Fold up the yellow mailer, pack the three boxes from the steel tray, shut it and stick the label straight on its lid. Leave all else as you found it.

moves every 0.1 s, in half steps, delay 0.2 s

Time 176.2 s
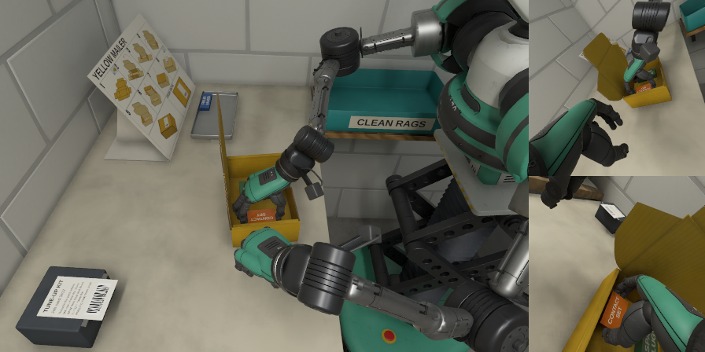C544 R503660375500600501401501488059t515510624i524584625m507584625r490543556l478542551e552598459 L504633327492599512557514419032t515477625i524430626m506430625r490460566l479461560e589634305

R500514500
hold
hold
hold
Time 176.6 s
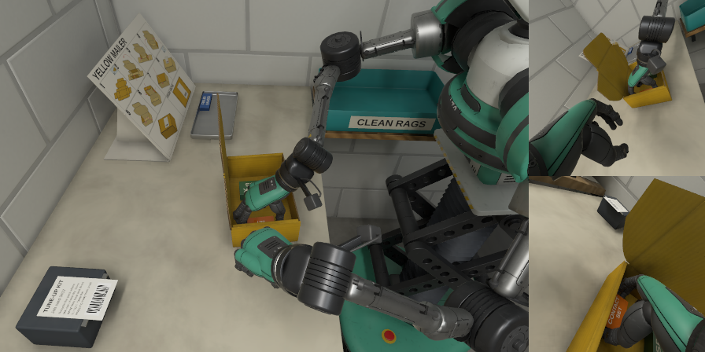C544 R503665374500600501401500488059t514510624i524584625m507584625r490543556l478542551e552600458 L504633327492599512557514419032t515477625i524430626m506430625r490460566l479461560e589634305

Rt500509499i500496500m500495499
Rt501500500i500499500m500499500
Rt500499500i500501500m500501500
Rt500499500i500502500m500502500
Rt500499500i500503500m500503500
Rt500498500i500503500m500503500
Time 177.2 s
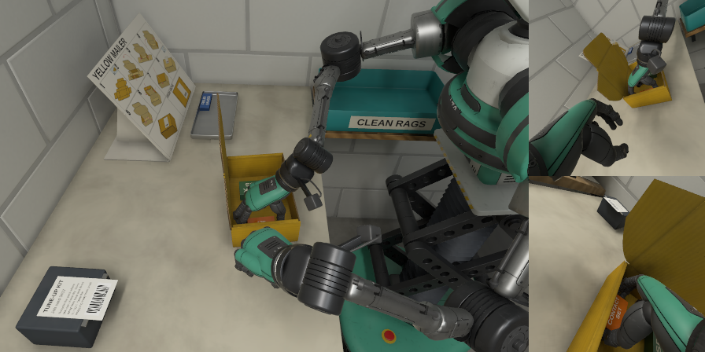C544 R503665374500600501401500488063t515507624i524585625m507586625r490543556l478542551e552600458 L504633327492599512557514419032t515477625i524430626m506430625r490460566l479461560e589634305

Ri500503500m500503500
Rt500498500i500501500m500501500r500499502l500499502
Rr500497504l501498503
Rr500498506l501498505
Rr500500504l500499503
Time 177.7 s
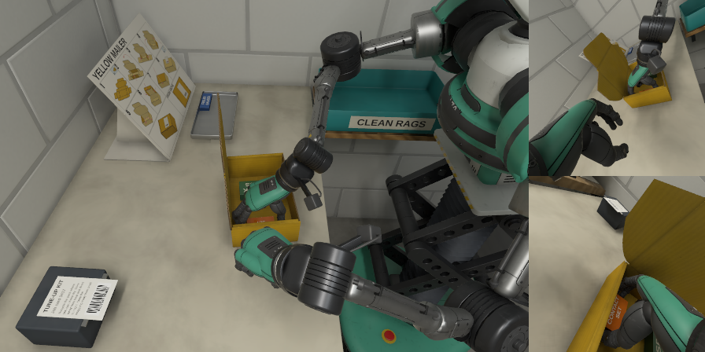C544 R503664374500600501401500488068t515505624i524589625m507589625r490542557l478541552e552600458 L504633327492599512557514419032t515477625i524430626m506430625r490460566l479461560e589634305

Rr500500503
Rr500500502l500500502
R500492500t500503500i500497500m500497500r500499504l501499504
R502452500t500509500i500491500m500492500
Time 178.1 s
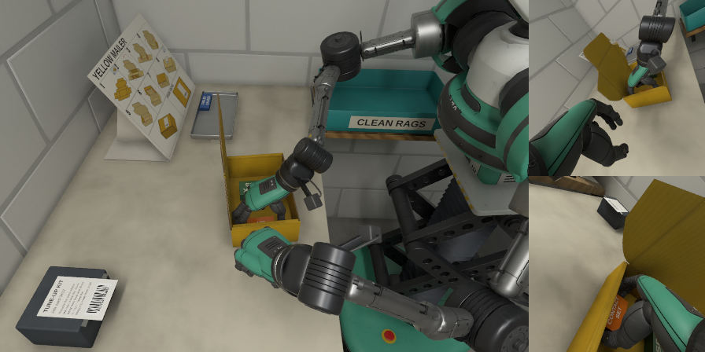C544 R503664374500600501401500488068t515505624i524588625m507588625r490541563l478540557e552600458 L504633327492599512557514419032t515477625i524430626m506430625r490460566l479461560e589634305

R506408501t500503500i500497500m500495500
R514380508t501507500i499497500e488446523
R518386521t500501500i500498500m500498500e492446532
R513416557500502500500t500504500i500495500m500495500e501458559
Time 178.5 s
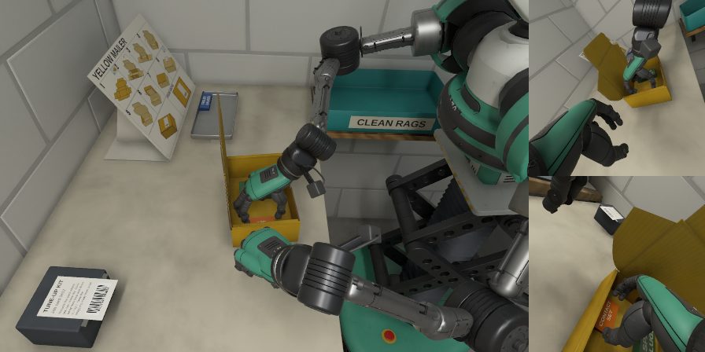C544 R505647375499600501401499488056t515512624i524583625m507583625r490540566l479539560e551594461 L504633327492599512557514419032t515477625i524430626m506430625r490460566l479461560e589634305

R504452593502504498500t500504500i500495500e513474585
R497482619504504497500i500496500m500496500e524486601
R494494625504504499500t500502500i500499500e534492601
R492498624t501508499i500495499m499495499r500500498l500501498e542492600
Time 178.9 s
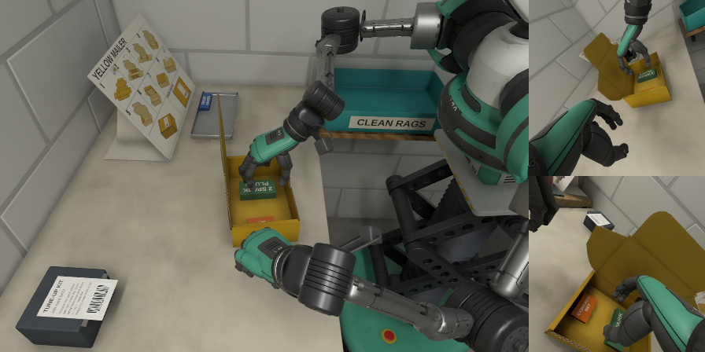C544 R506638390500600501401500490048t515515624i524578625m507578626r490540566l479539560e553588476 L504633327492599512557514419032t515477625i524430626m506430625r490460566l479461560e589635305

R492500624504504499500t500501500i500499500m500499500r499500500l500501500e549492594
R492500624504504499500t500507499i500496499m500496499r500500499l500500499e554494589
R491498622504504499500t500498500i500501500m500502500r500500501l500500501e559492584
R491500622e562492576
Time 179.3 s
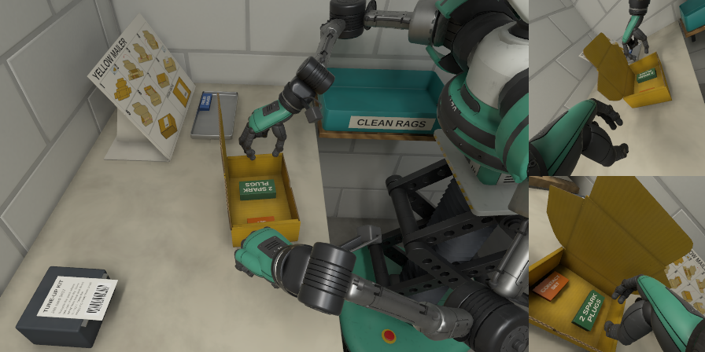C544 R504638418499600504400499492039t515520624i524574625m506574625r490540565l479539559e562586495 L504633327492599512557514419032t515477625i524430626m506430625r490460566l479461560e589634305

R485498621504504499500i500502501e562490567
R474500619e558490556
R459502614502504500500e547492542
R446504608
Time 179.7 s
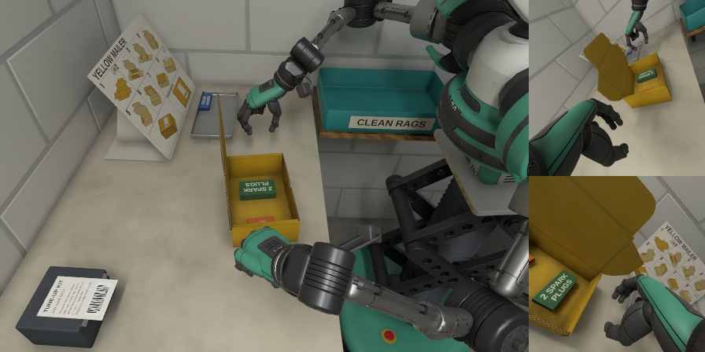C544 R501638439500600505400500494043t515518624i524576625m506576625r490540566l479539559e574584509 L504633327492599512557514419032t515477625i524430626m506430625r490460566l479461560e589634305

R437504604502502500500
R432506601502502502500
R432506601502502502500
R432506601502502502500
